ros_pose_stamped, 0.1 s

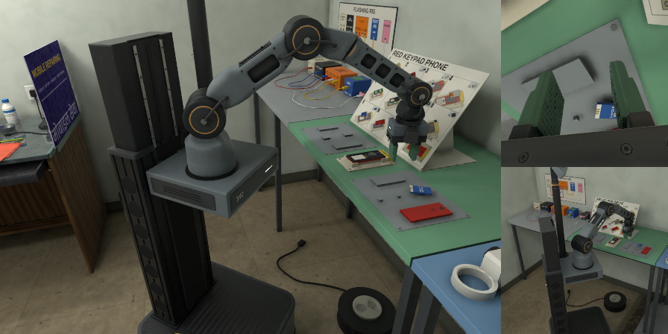R 535 298 69, -1 1 -100, 90 43 0, 45. Base. Camera 617 -696 540, -46 75 -48, 87 50 -6
pose: {position: {x: 0.5351, y: 0.2977, z: 0.0693}, orientation: {x: -0.536, y: -0.844, z: -0.001, w: 0.005}}
gripper: {position: 0.0454}
base: {forward: 0.0000, left: 0.0000, turn_left: 0.000}

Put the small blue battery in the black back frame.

pose: {position: {x: 0.5541, y: 0.2764, z: 0.0691}, orientation: {x: -0.385, y: -0.922, z: 0.017, w: -0.041}}
